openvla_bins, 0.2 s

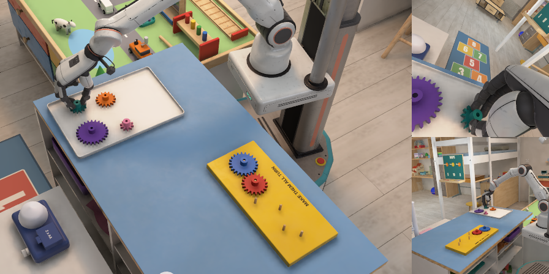R -441 -123 1923, -5 64 76, -96 17 -20, 14, tips 21 48 176, 34 84 178, 9 82 178, -14 57 89, -30 56 80. Camera 1455, 5 -64 -77

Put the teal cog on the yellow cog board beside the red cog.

128 120 118 128 128 128 0 128 128 128 128 128 128 128 128 128 128 129 126 128 128 127
